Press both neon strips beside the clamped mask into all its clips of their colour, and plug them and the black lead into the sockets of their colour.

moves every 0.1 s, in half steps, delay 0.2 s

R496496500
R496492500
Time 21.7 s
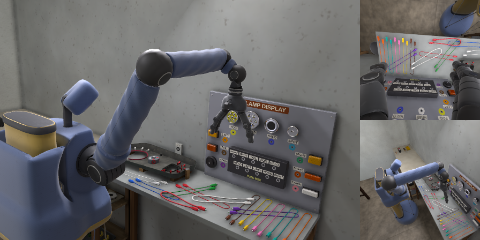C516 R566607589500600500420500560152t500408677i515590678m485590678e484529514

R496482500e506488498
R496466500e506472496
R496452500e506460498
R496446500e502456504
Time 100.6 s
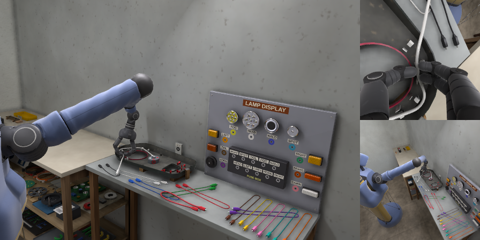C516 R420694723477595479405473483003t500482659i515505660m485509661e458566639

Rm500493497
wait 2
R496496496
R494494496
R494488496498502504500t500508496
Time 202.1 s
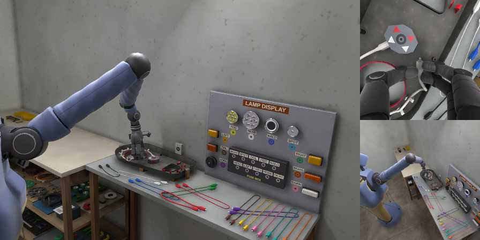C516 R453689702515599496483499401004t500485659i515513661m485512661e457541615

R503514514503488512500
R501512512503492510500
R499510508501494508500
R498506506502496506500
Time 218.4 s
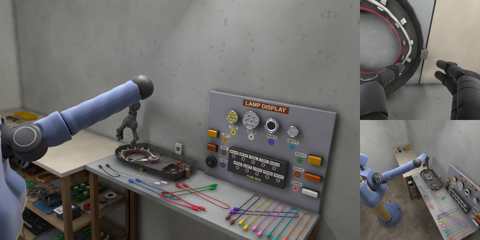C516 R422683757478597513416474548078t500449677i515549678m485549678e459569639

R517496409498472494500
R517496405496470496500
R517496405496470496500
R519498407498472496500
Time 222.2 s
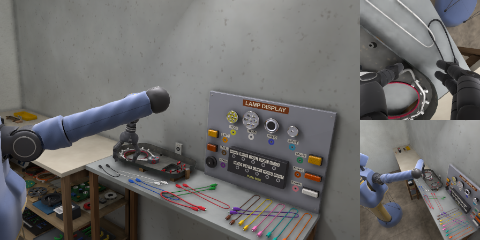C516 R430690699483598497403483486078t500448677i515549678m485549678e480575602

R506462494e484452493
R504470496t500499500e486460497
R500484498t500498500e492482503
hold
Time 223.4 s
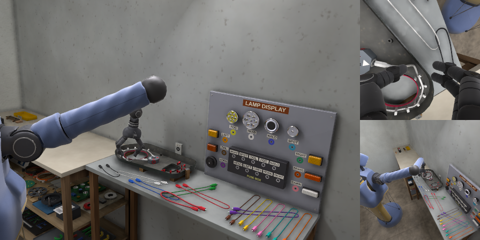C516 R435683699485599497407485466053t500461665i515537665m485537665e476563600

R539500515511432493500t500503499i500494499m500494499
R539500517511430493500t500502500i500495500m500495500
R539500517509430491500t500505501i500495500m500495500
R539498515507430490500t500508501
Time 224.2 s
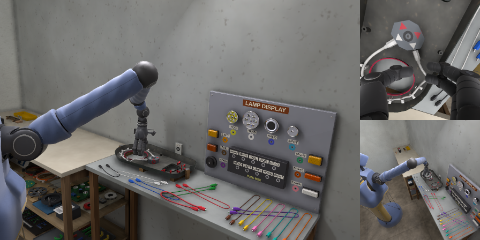C516 R453684707497600499480499402025t500475658i515523660m485522660e466548607

R504496500502488498500t500501500i500499500m500499500
R500496498i500502501m500502501
R498496498
hold
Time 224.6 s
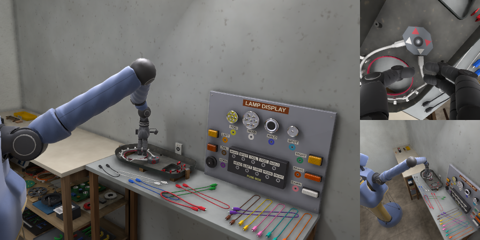C516 R456684708499600500498500400019t500478657i515519659m485519659e463545609

Ri500501500
R498504496500498500500
R496514494500494500500
R496524494500492500500
R498530494500492500500
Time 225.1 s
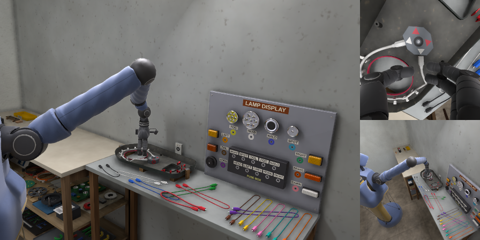C516 R456685708500600500498500400023t500476658i515522660m485522660e463545609

R498528496
R498524496502498500500
R498516496
R498508498
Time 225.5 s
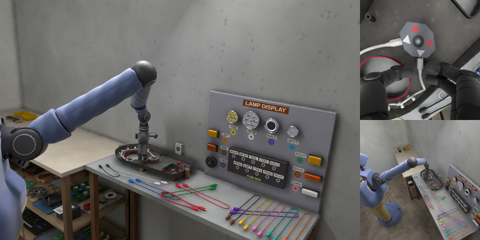C516 R456691707499600499503499400023t500476658i515522660m485522660e464548611

R498502498
hold
hold
hold
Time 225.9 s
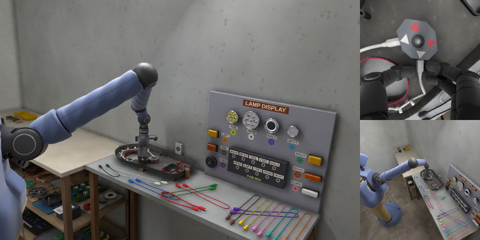C516 R456695707499600500504500400023t500476658i515522660m485522660e465550612

Rt500505500i500495500m500495500
R500496498
Rt500505500i500495500m500495500
Rt500503500i500495500m500495500
Rt500503500i500495500m500495500
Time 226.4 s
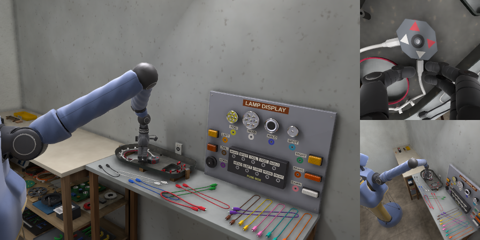C516 R456695707499600500504500400017t500480658i515519660m485519660e465550612

Rt500503500i500495500m500495500
Rt500504500i500499500m500495500
Rt500499500m500495500
Rt500501499i500498499m500498499
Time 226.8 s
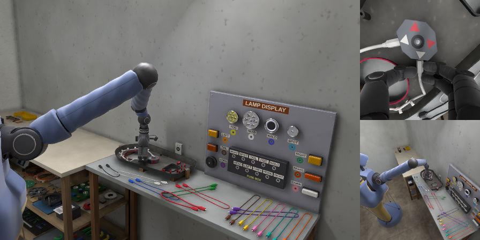C516 R456695707499600500503500400008t500483659i515514661m485513660e465550612

Rt500502499i500497499
hold
Rt500502499
Ri500497499
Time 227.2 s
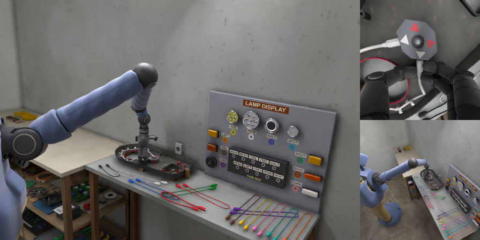C516 R456695707499600500504500400007t500483659i515514660m485512661e465550612

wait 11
Rt500504498i500496498m500497498
hold
hold
hold
hold
hold
hold
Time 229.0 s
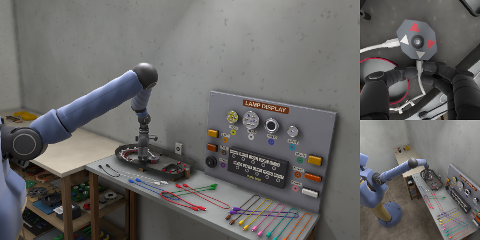C516 R456694707499600500503500400006t500484659i515514660m485512660e465550612

R498498500498506494500
R498500502499512488500
R496502504501514486500
R498502500501512488500
R498498500500508494500
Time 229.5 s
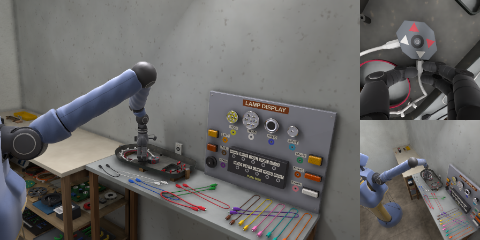C516 R456695708505600499498499400006t500484658i515514660m485512660e463549614

R500498498
hold
hold
R498496498
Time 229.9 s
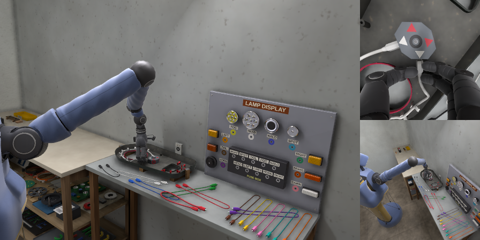C516 R456695708509600499493500400006t500484658i515513660m485512660e462549616

R496494498t500502499i500498499m500499499
Rt500501500i500500499m500501500
R496494498t500499500i500502500m500503500
hold
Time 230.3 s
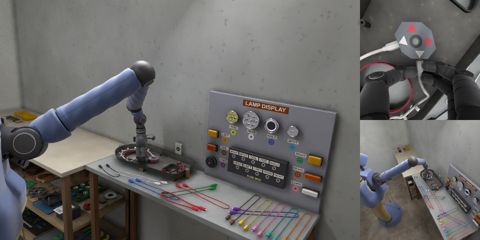C516 R456695708509600499493500400006t500484659i515513660m485512660e462549616

Rm500502500
hold
Rm500501500
Rt500505500i500496500m500496500
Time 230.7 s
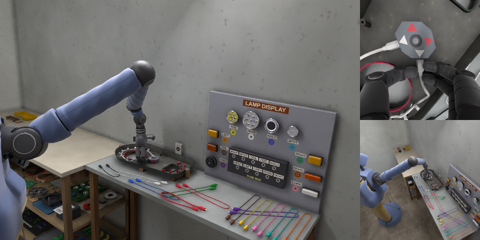C516 R456695708509600499493500400009t500483659i515515660m485515660e462548616

Rm500495500
Rt500505500i500495500m500495500
Rt500501499i500499500m500499499
Rt500508495i500494497m500493496
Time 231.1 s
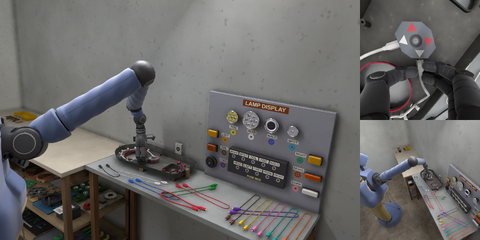C516 R456695708509600499493500400006t500485660i515514660m485514661e462548616

Rt500514490i500488493m500488492
Rt500519487i500484491m500484491
Rm500485491
hold
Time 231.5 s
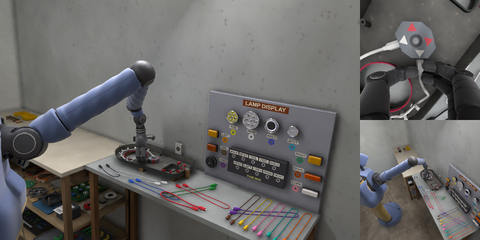C516 R456695708509600499493500400005t500485659i515513660m485512660e462548616

Rt500519487
hold
Rm500486492
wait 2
R500496498
R502496498
R506496498
R510496499
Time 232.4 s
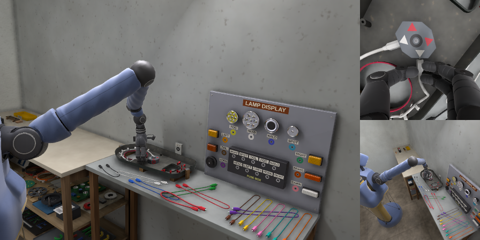C516 R456695708509600499493500400004t500486660i515513660m485511660e462548616

R512496497
R514496497
R514496497500500498500
R518496497
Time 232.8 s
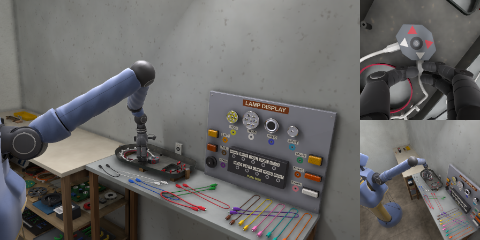C516 R457695708509600499493500400004t500486660i515513660m485511660e462549616

R520496497
R520496497
hold
hold
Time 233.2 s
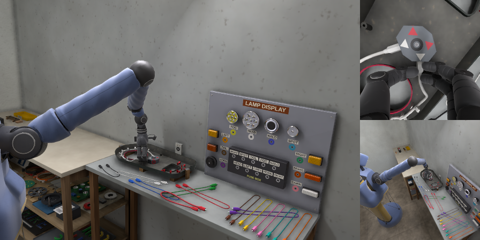C516 R458695708509600499493500400004t500486660i515513660m485511660e462549616

hold
R512496499
R506496498
R502496498
R502496496
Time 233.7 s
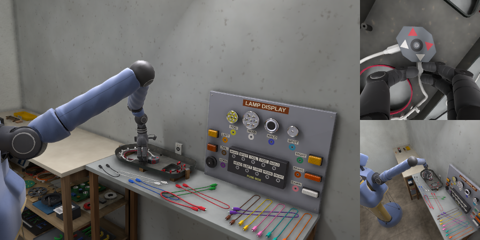C516 R458695708509600499493500400004t500486660i515513660m485511660e462549616

R502496496
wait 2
R500496496
R496496498
hold
R494496498
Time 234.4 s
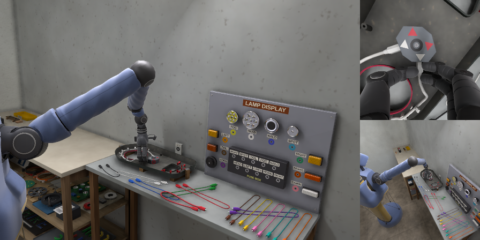C516 R458695708510600499493500400004t500486660i515513660m485511660e462548616

hold
hold
hold
hold
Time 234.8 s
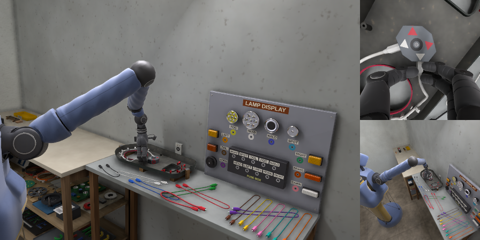C516 R457695708510600499493500400004t500486660i515513660m485511660e462548616

hold
R498496498
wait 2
Rt500517488i500486492m500488493
R500494498t500506494i500495496m500497497
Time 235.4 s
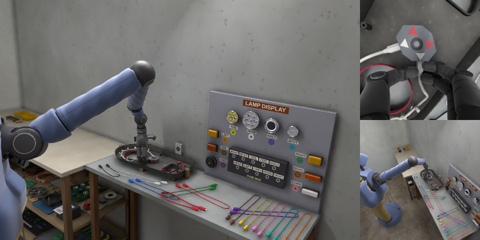C516 R457695708509600499493500400004t500486660i515513660m485511660e462548616

Rt500494498i500506499m500508499
Rt500489500i500510499m500512500
Rt500488501i500511500m500513501
Rt500493501i500507501m500508501
hold
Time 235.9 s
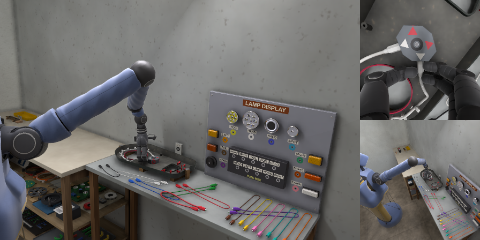C516 R457695708509600499493500400013t500481658i515517659m485517659e462548616

Rm500500501
Rt500501500m500499500
hold
hold
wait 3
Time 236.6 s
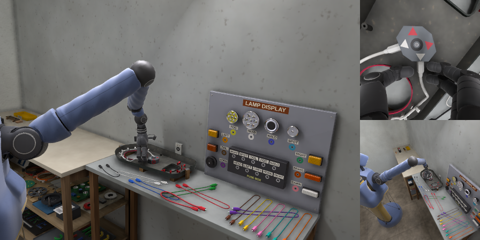C516 R458695708510600499493500400026t500475659i515524660m485524660e462548616

hold
hold
hold
hold
hold
R498494498
hold
R498496498
hold
hold
hold
R498496498
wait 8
R498494498
hold
hold
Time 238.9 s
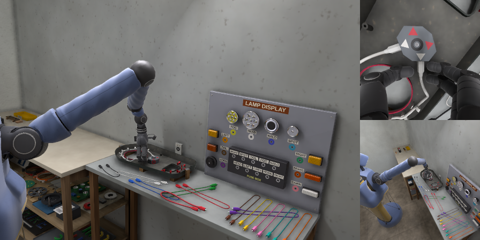C516 R457694708510600499493500400026t500475659i515524660m485524660e462548616

R498496498
R498490498
R498478498
R498466498500500504500e499490492
R498458498501500510500e503492482
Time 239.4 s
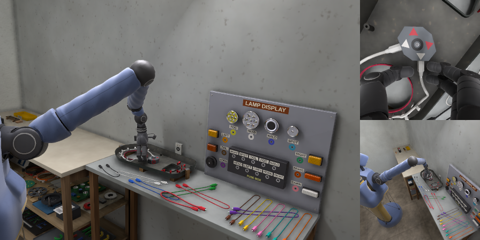C516 R457693708510600499493500400026t500475659i515524660m485524660e461548616

R500458498501502512500e512500477
R502468496501502512500
R500480498501500508500
R498490500500500504500
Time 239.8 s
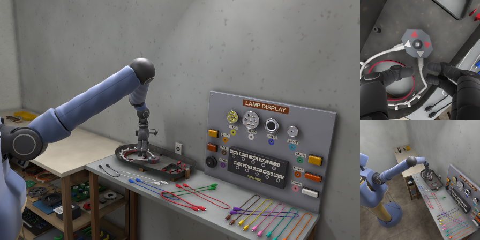C516 R457685708503600500492500400026t500475659i515524660m485524660e462545611

hold
R498496498
hold
hold
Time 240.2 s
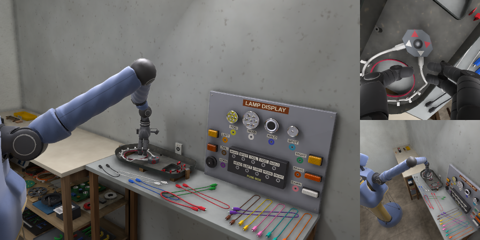C516 R457684709500600500492500400026t500475659i515524660m485524660e463546609

R490496501500506500500t500496500i500504500m500504500
R481496509502516498500t500488501i500512502m500513502
R469498518502530496500t500486508i500520515m500521515
R458498525502542496500t500478517i500520517m500521517
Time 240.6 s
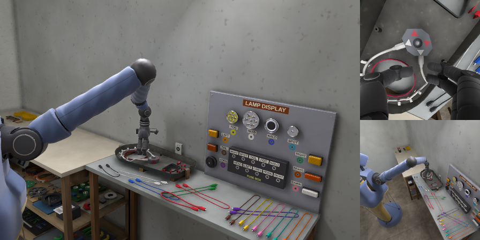C516 R456684709500600500488500401029t500473659i515526660m485525660e463546610

R447498532504548498500i500514513
R445498534504552498500i500507505m500506505
R444498532504556496500
R443498534506556496500
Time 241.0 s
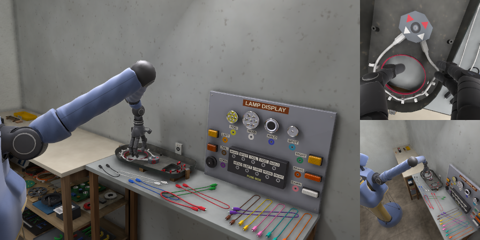C516 R447684716503600502457503410075t500451675i515548677m485548677e463548615

R447498532506550498500
R454496527506544500500
R464496519504534500500
R477496510504522500500
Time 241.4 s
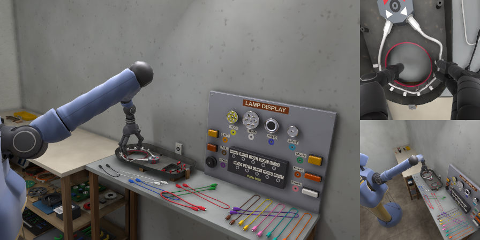C516 R436684723506600504426507434077t500449676i515549678m485549678e459550624

R490496505502510500500
hold
hold
R498498496
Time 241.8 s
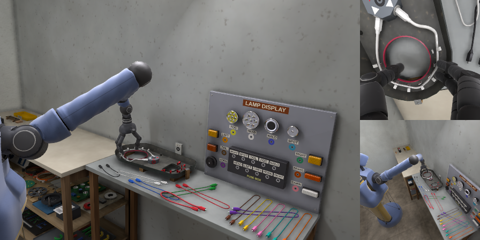C516 R432684726507600505417508445077t500449676i515549678m485549678e457551627

hold
hold
R498502498
R498510498
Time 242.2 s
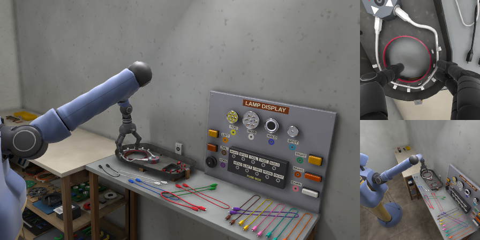C516 R432685726507600505417508445077t500449676i515549678m485549678e457551627

R500518498
R502520500
R504516500
R504510500
